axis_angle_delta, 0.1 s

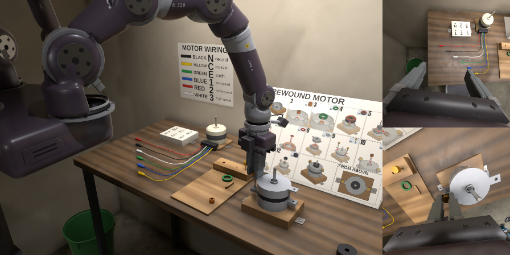R 441 -389 111, -1 1 -100, -25 -97 -1, 17. L 402 256 293, 48 -11 -87, -22 -98 1, 94. Base. Camera -279 -745 571, 72 58 -37, 61 -79 -5

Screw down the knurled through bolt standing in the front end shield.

right position: 0.0 0.1 0.0; rotation: 0.01 0.03 1.00 2.0; gripper: 3.2
left position: 0.0 0.0 0.0
base: 0.0 0.0 0.0
